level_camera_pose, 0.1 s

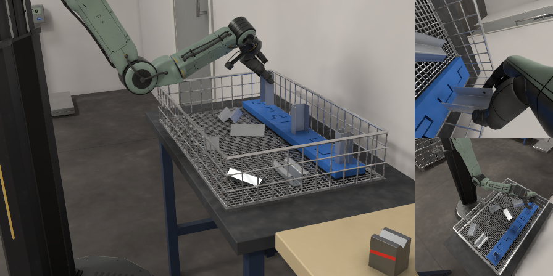R 180 480 1789, 60 77 19, -29 -1 96, 26, tips 19 25 148, 20 86 150, 8 54 76, -13 52 68. Base. Camera 644, -1 36 93, 100 4 0
R545620697560577519471499596026t500500500i500500500m500500500r500500500 B500500500

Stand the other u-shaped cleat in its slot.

R545624701561576521469499595011t501523495i503478495
